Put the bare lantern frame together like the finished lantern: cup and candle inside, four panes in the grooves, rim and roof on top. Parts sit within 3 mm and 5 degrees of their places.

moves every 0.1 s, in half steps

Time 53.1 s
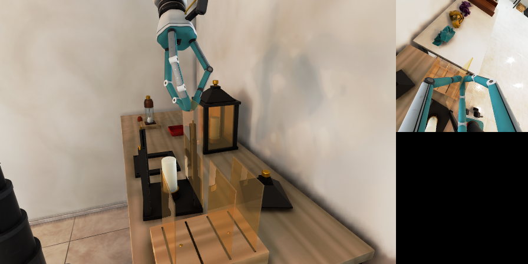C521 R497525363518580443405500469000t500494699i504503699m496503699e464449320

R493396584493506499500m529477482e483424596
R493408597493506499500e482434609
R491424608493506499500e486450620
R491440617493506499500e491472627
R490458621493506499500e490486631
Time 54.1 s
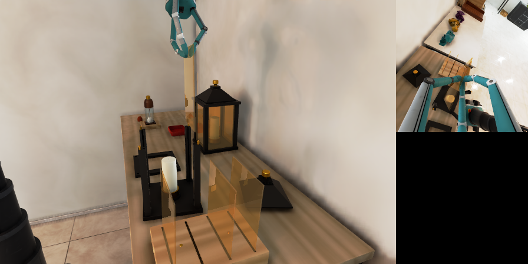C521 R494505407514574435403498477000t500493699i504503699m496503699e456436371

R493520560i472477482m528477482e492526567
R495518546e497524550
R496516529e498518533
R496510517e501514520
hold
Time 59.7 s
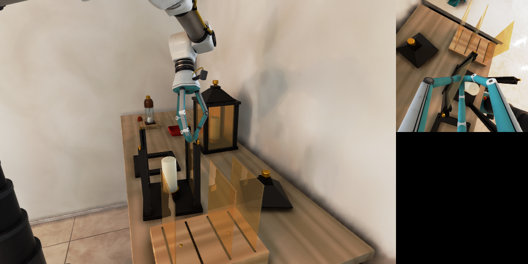C521 R495566412509589455403498478000t500492699i504502699m496502699e471465365

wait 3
R497498500t500522491i482484490m519484489
R494498500t500508497i494494497m506494497
Rt500499500i501500500m499500500
Rt500499500i501500500m499500500
Rt500499500i502501500m499501500
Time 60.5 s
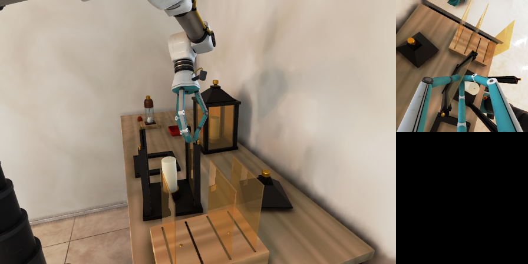C521 R495566412509589456403498478003t500489700i506503699m494503699e471465365

Rt500499500i502501500m498501500
Rt500495500i506503500m494503500
Rt500492499i508505500m493504500
Rt500495500m494504500
Rt500501500i503502500m498502500
R497492500t500499500i503502500m497502500
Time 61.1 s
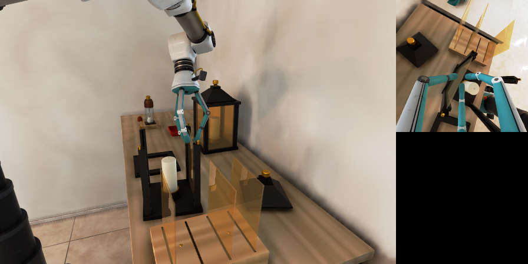C521 R495566412509589456403498478020t500483699i514508699m486508699e471465365

R497482500498500499500t500498500m497502500
R495464493498500496500
R493446486500500494500
R488430465498500490500
R483418446496498486500
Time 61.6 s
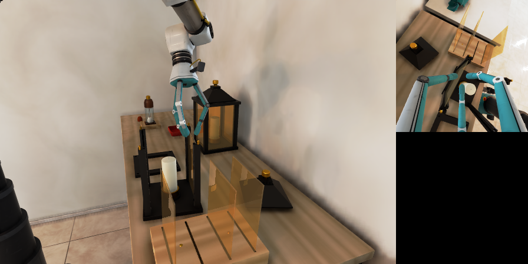C521 R494559410511589455403501478025t500481699i516510699m483510699e470460361

R477420419492496482500
R474428401490496478500
R470444384486496480500
R470460376483496483500
R469478370478496489500e482468426
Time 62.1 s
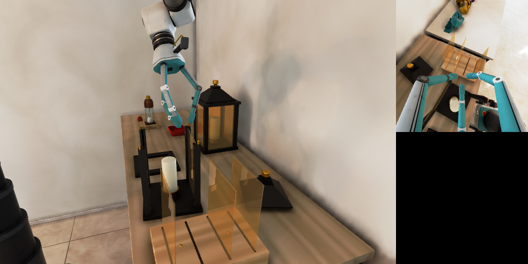C521 R491545388525583450404513474026t500481699i516510699m483510699e466447344

R469492370476496495500
R472510373475496502500
R473526379477496509500
R478542391478496513500
R481554409481496513500e515552449
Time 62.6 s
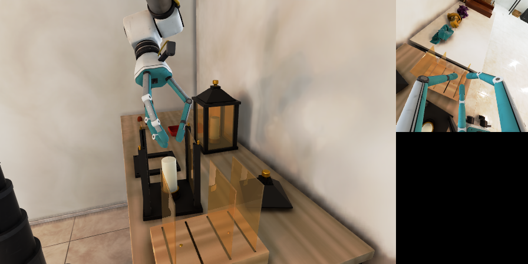C521 R486547361527574438405508469026t500481699i516510699m483510699e465446330

R485556434485498511500e518556460
R490552457491498508500
R494538476
R494524489496500502500
hold
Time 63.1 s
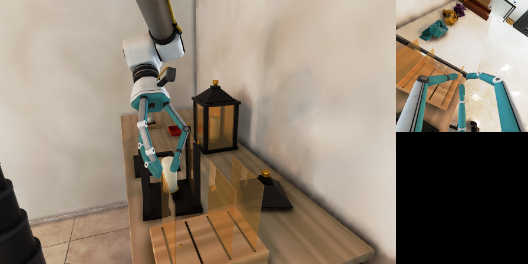C521 R485556351524571433406500467026t500481699i516510699m483510699e468455326

hold
hold
R499504502t500501500m501499500
R499510502t500503499i497498499m504498499
R499522502t500508498i490494497m511494497
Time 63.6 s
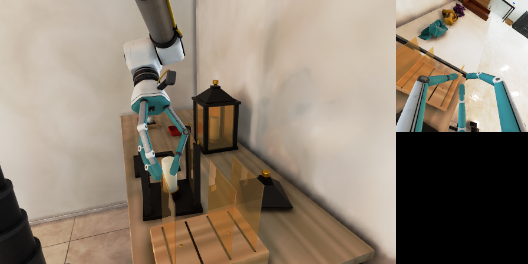C521 R484558350523570433406500467023t500482699i516509699m485509699e468456327

R499532502t500503500i497498500m503498500e511530494
R497538500503498500500t500502500i498499500m503498500e512546486
R499538502t500508498i491495497m510494497e512546486
R500532500t500500501i500500501m501500500
R499524502t500496502i505503502m494503502
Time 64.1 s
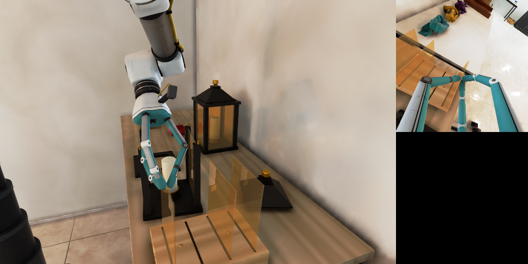C521 R485566350524571434406500466003t500490698i507504697m495504697e471463327

R499516502t500495502m491504503
Rt500502500i499500501m500500501
R496502499t500506500i497498501
R493498499i496498500m505497500
R490498499t500505500i496497500m504498500
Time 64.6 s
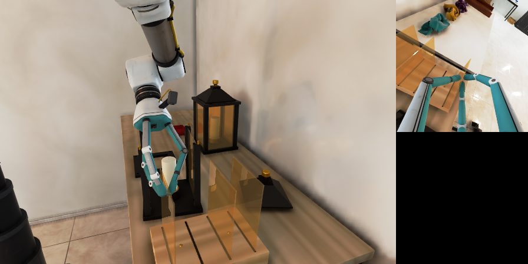C521 R485568350524571434406500466007t500490700i509505700m491505700e471464327

Rt500502500i495497500m504497500
R493498499t500501500i500499500m505497500
Rm505497499
Rt500509496i491494496m507495496
Rt500515494i482490492m515490492
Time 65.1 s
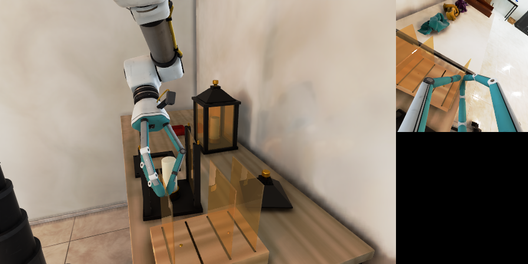C521 R484568350524571434406500466002t500491700i507504699m496504700e471464327

Rt500520492i477486489m521487488
Rm521486489
Rt500518493i480487490
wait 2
R497492503t500525489i471482484m528482483
R497484503t500526488i469481482m530480482
R496472502t500526488i468481481m531480481
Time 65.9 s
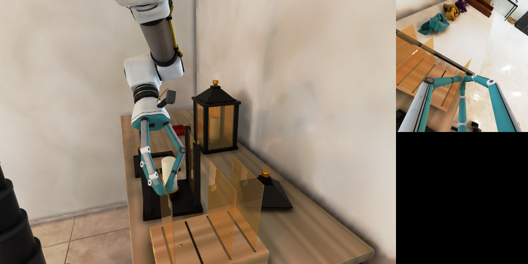C521 R484568350524571434406500466000t500494699i504504699m496504699e471464327

R496458502t500526488m531481481
R496442502500498500500
R495424503498496499500
R493406508498492499500
R492392512498488499500e471444475
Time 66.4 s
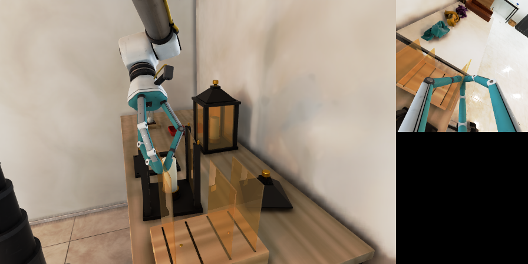C521 R484553351526571435407501463000t500494698i504504699m496504699e468458323

R491380516497482500500e466434476
R490372521496476499500
R486372528496470499500
R483376535496466499500
R482386542496460499500
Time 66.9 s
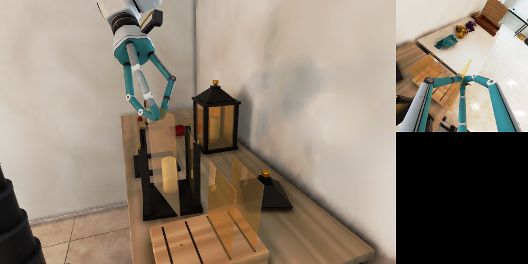C521 R483528356539570440416500445000t500494698i504504699m496504699e461444319

R481396550494458498500
R481410555494454498500e466448502
R480420560495452496500e458438506
R479432564495452496500e452434509
R477440567495452496500e458442506
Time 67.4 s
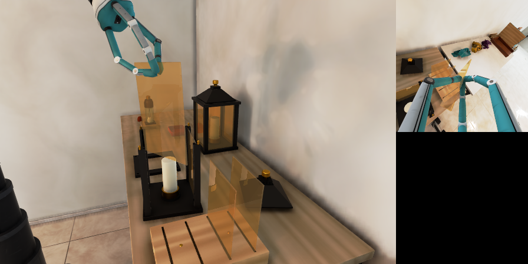C521 R481510369559567455440500420000t500494698i504504699m496504699e453431321

R477450570495452496500e469460505
R477458573497450497500e477474502
R479466577497450497500e485482503
R478470581498450496500e486484507
R477478588498452496500e493488515
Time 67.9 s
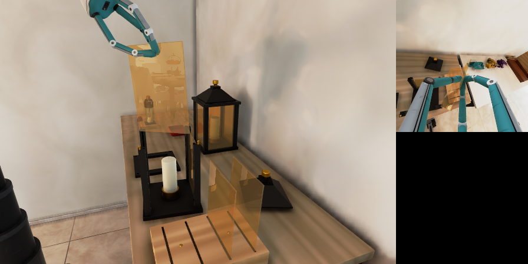C521 R477502387573564478472499404000t500494698i504504699m496504699e447423324

R476484593498452496500e496490520
R475494600498454496500e502494531
R475504603498456496500e506496539
R476514601500460497500e509500545
R479520595500464497500e512502547
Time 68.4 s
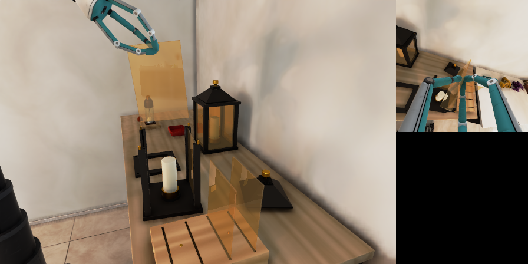C521 R473503409578562501503498400000t500494698i504504699m497504699e447421333

R481522584500470497500e520512544
R483524572500476497500e526520541
R486524556501482498500e524522534
R489524543501486498500e517516526
R491518529501490498500
